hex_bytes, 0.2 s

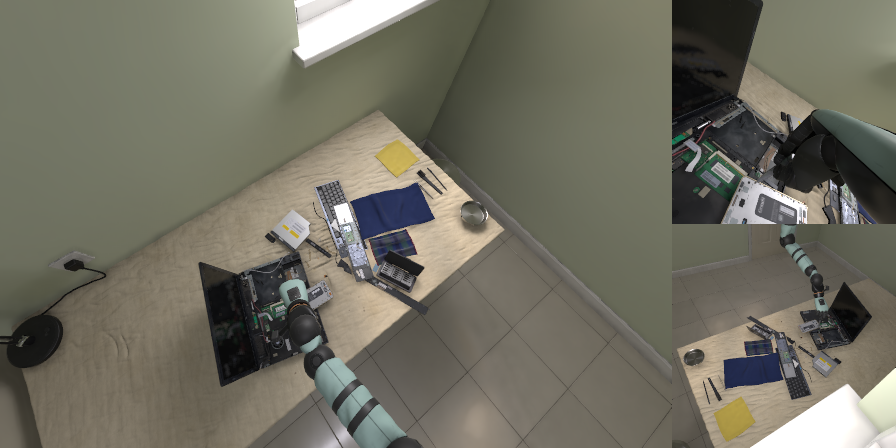R -147 896 113, -5 100 7, -44 -8 90, 0, tips 14 38 124, 21 53 125, 5 51 124, -12 43 55, -28 40 51. Base. Camera 1777, 0 93 38, 100 0 0

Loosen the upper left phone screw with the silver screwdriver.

8078038087EE7BAB19FFF800800800800800800800800800800800800800800800800800800
